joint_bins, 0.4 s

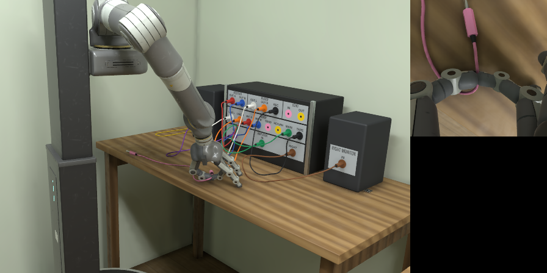R joints 99 89 38 122 -131 27 66, 358 -197 15, 34 22 -91, 78 -62 14, 0, tips 0 -12 157, 30 96 176, 0 5 160, -30 97 175. Torso joints 988. Camera -419 -1528 599, 47 84 -27, 88 -48 3

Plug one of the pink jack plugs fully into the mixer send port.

128 128 128 128 128 128 128 57 128 101 137 128 146 116 128 168 144 128 149 114 128
